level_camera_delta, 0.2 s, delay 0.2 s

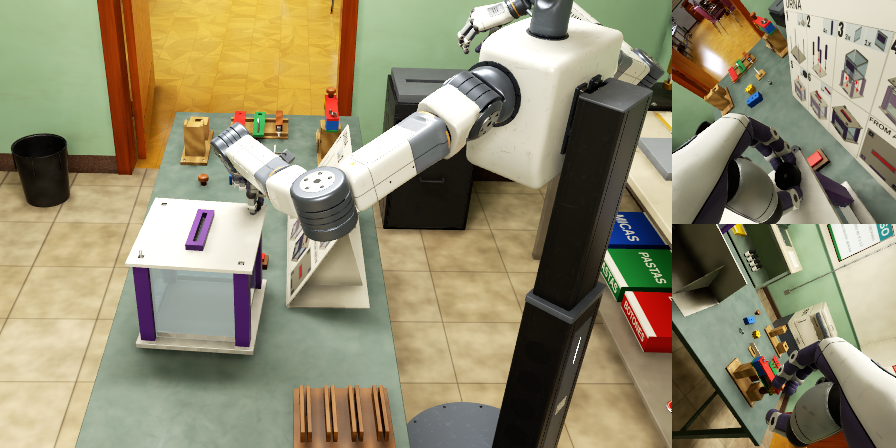R 398 710 1978, -25 90 36, -95 -15 -28, 22, tips 15 28 124, 24 65 125, 6 66 125, -10 41 66, -21 39 59. L -135 895 1443, 1 100 0, -13 0 -99, 22, tips 15 -27 124, 24 -64 125, 6 -64 125, -10 -40 59, -21 -40 54. Base. Camera 1134, 3 54 84, 100 -5 0

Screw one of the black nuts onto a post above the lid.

R500500500500500500501t500499500i500500500m500501500r500500500l500500500 L500500500500583500485t500485496i499507498m500507497r499498498l500500499
